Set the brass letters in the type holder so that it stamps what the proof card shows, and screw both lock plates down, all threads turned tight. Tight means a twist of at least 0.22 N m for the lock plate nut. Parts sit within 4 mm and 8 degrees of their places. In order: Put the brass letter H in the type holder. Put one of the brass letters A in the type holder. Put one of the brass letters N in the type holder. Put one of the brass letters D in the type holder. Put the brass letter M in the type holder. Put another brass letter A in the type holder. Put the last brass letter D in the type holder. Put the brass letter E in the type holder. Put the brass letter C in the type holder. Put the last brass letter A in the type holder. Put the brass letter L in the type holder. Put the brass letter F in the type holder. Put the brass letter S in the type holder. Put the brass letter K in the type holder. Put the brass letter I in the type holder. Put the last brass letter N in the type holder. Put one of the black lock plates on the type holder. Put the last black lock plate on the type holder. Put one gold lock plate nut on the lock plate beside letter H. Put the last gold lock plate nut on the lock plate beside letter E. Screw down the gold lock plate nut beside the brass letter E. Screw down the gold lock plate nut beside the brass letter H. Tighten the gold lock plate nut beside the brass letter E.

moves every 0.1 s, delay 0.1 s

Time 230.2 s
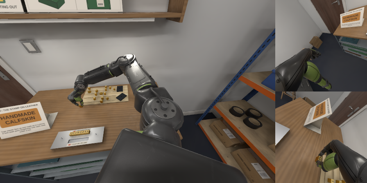C542 R400632355505600501400505503006t515531624i516559626m507544564r490541557l479541552e493557357 L393557176501600500593499464096t515512623i521394624m504394625r487393622l472396602e440553109 E430542

R517500466500467498500
R518500465500467498500
R518500464500468498500
R518500465501468498500e495502499
R518500465501467498500e492501498 Le499501501
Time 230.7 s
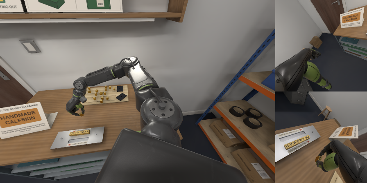C542 R409632336507600506417509444006t515531624i516559626m507545563r490542556l478542551e496560358 L393557176501600500593499464096t515512623i521394624m504394625r487393622l472396602e440553109 E430542

R518499465501467499500e490502497
R517499465501468499500
R518501465501468498500
R518501465501468499500
R518502466501468499500
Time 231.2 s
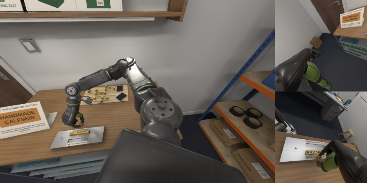C542 R419631317504599512466512407006t515531624i516559626m507545563r490542556l478542551e490560356 L393556176501600500593499464096t515512623i521394624m504394625r487393622l472396602e440552109 E430542

R518504468502470499500e481500492
R513509477501478500500
R508514487500488500500
R504513495500495500500
R502508500
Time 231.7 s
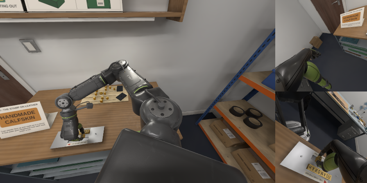C542 R426636303498599514511514402006t515531624i516559626m507545563r490542556l478542551e482563353 L393556176501600500593499464096t515512623i521394624m504394625r487393622l472396602e440552110 E430542

R501503501
hold
hold
Rt503512497r500501500
R503500500
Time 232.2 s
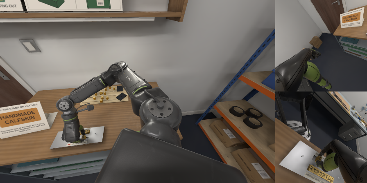C542 R426638303498599514512515402006t515531624i516559626m507545563r490542556l478542551e482564353 L393556176501600500593499464096t515512623i521394624m504394625r487393622l472396602e440552109 E430542

R505502500499501501500
R506503500499501502500
R506502501500501502500
R504502501
R502502500
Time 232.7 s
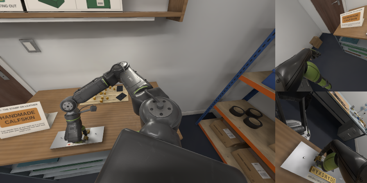C542 R428640302496599514510514402007t517531624i516559626m507545563r490543556l478542551e484564354 L393556176501600500593499464096t515512623i521394624m504394625r487393622l472396602e440552109 E430542

R501501499
R501501498
R501501498498500500500
R501500500496500500500
R502500501494500499500
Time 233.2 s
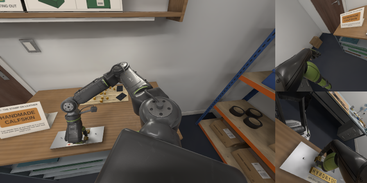C542 R428641302496599512510513401007t517530625i517558626m507545563r490543556l478542551e484565354 L393556176501600500593499464096t515512623i521394624m504394625r487393622l472396602e440552109 E430542

R502501502492500499500
R502502504491500499500
R502502504492500499500
hold
Rt500513497
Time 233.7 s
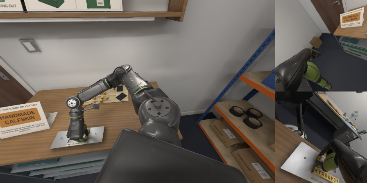C542 R428642303498600499510499401007t517530625i516558626m507545563r490543556l478542551e487569355 L393556176501600500593499464096t515512623i521394624m504394625r487393622l472396602e440552109 E430542

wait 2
R501501500t500509497i501492497
Rt500503499i500497499
R501501498t500499500i500501500
R501499497t500496500i500503500
R502493497t500495500i499507500m500500501e501495501
R502487501499501501500t500492499i499512499m500501503r500500503l500499501e502492502
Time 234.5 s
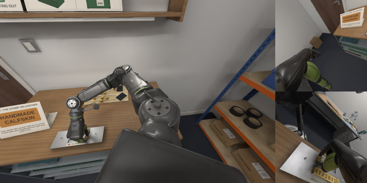C542 R428642302498600499510499401012t516526625i516560626m507545563r490543556l478542551e487569354 L393556176501600500593499464096t515512623i521394624m504394625r487393622l472396602e440552109 E430542

R502484514499506502500t499494500i499509500m500499506r500499504l501498505
R503484529500511502500t499499500i499504500m500496506r500498507l500498504
R504488540500516503500t499503500m499498507r500499504l500499503
R505494547500519504500m499500502r500500503l500499505
R505497551501520504500m500500502r500500502
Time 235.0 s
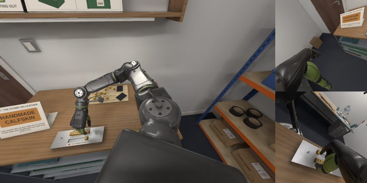C542 R429635316494600499491499400019t515523625i515570626m506543571r490541563l478539555e497565358 L393556176501600500593499464096t515512623i521394624m504394625r487393622l472396602e440552109 E430542

R504498553501521504500t500501500m500500502e532495505
R504499554502523504500r500500502e531492504
R505500556503523504500r500499501
R506500556502523504500m500501501r500499501
R505500558503524504500m500501501r500499501
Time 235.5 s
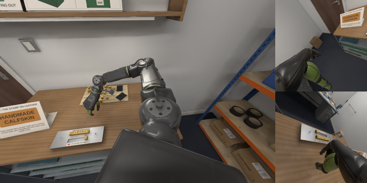C542 R431634346487599506451499413017t515524624i515570626m506543573r490541565l478539559e515562361 L393556176501600500593499464096t515512623i521394624m504394625r487393622l472396602e439552109 E430542

R505501558504524503500
R505500557504524503500
R504500557504524503500
R504501557504524503500e503497500
R504500557505524502500
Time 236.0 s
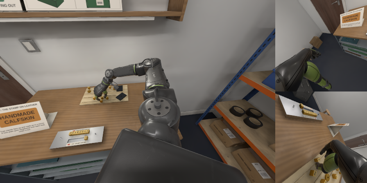C542 R434635378487598518417500444018t515524624i515570626m506543574r490540566l478539559e523562360 L393556176501600500593499464096t515512623i521394624m504394625r487393622l472396602e439552109 E430542

R503500557505524502500
R503501556505524501500
R503500556505524501500
R502500553505522501500
R501501547505520500500
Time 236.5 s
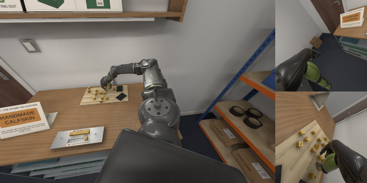C542 R437636410496595530401501486018t515524624i515570626m506543574r490540566l478539559e520563360 L393556176501600500593499464096t515512623i521394624m504394625r487393622l472396602e440552109 E430542

R501500534504515500500e481501500
R501499520502509500500
R500498509
R500499501501501500500
hold
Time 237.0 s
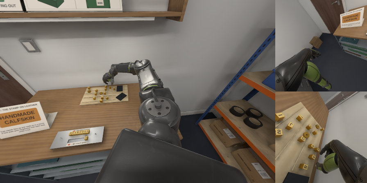C542 R437636424503594534400501505018t515524624i515570626m506543574r490540566l478539559e511564360 L393556176501600500593499464096t515512623i521394624m504394625r487393622l472396602e440552109 E430542

hold
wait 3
R500498498
hold
hold
hold
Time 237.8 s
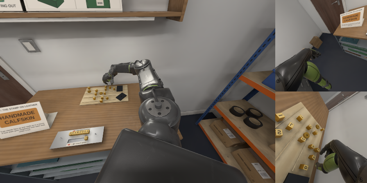C542 R437636423503594534400501506018t515524624i515570626m506543574r490540566l478539559e512564360 L393556176501600500593499464096t515512623i521394624m504394625r487393622l472396602e440552109 E430542

R500506497t500505500i501493500
R500514495500501500500
R500516495t500505500i501493500
R500513497t500505500i500493500
R500507498i500493500
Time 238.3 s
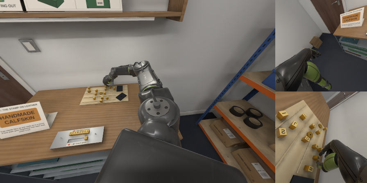C542 R437642422503594534400501506009t515529624i516562626m506544574r490540566l478539559e511566360 L393556176501600500593499464096t515512623i521394624m504394625r487393622l472396602e439552109 E430542

R500503499t500504500i501493500
Rt500505500
R501498499t500504499i501494498
Rt500508497i501491496m500500498r500500498l501501498
R501497499t501512496i502487495m500500497r500500497
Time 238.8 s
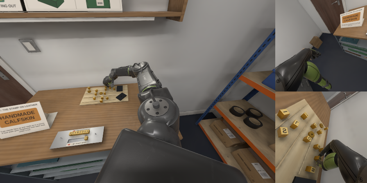C542 R437644422503594534400501506004t515532625i516557626m506544574r490540566l478539559e510568360 L393556176501600500593499464096t515512623i521394624m504394625r487393622l472396602e439552109 E430542

R501492499m500500497l501501497
R501486498m500500497r500500497
R500480490500499500500m500500497r500500497l500500498
R500476479500497500500m500500497r500500497l500500498
R499480466500494500500
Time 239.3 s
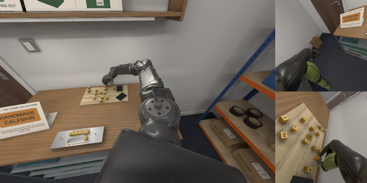C542 R437638419503594534400501505003t515532624i517556626m506544569r490540561l479540556e513564360 L393556176501600500593499464096t515512623i521394624m504394625r487393622l472396602e440552109 E430542

R499489455500493500500t502513496m500500497r500500497l500501498
R499495447500492500500
R498496443500491501500m500500497r500501497l500501498e521493499
R498498441499490501500
R498499440499490500500t502511497m500501497l500501498
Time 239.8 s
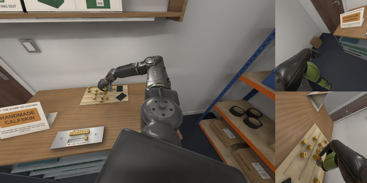C542 R435634393497594535400500490003t515533624i517556626m506544565r491541557l479541553e526560360 L393556176501600500593499464096t515512623i521394624m504394625r487393622l472396602e440553109 E430542

R499500440499491500500r499501499
R498499441500491501500
R498499442500491500500
R498500444499491500500t502512497r500502499
R498501448499491500500
